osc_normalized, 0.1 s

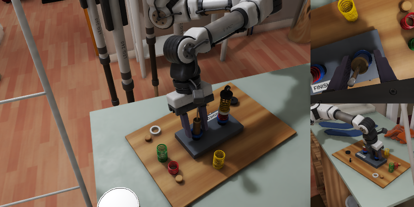R 690 -224 63, 37 -5 -93, -13 -99 1, 41. Base. Camera 1026 -535 624, -61 35 -71, 56 83 -8

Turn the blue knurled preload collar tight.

[0.002, 0.000, 0.001, -0.002, 0.001, 0.158, 0.26, 0.000, 0.000, 0.000]
